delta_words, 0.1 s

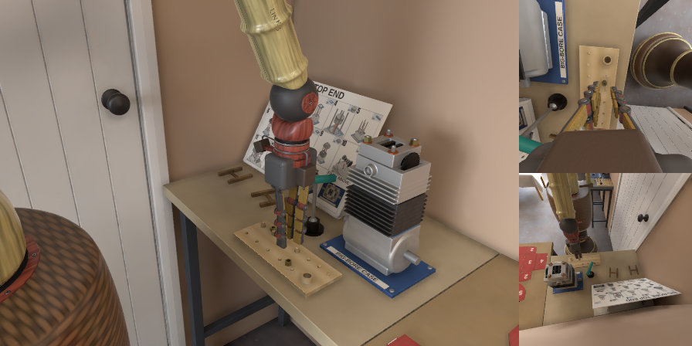R 57 480 706, -1 100 0, -72 0 -69, 21. Base. Camera 562, 0 44 90, 100 0 0

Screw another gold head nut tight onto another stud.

R right 1 down 29 away 1 ccw 2 B500500500
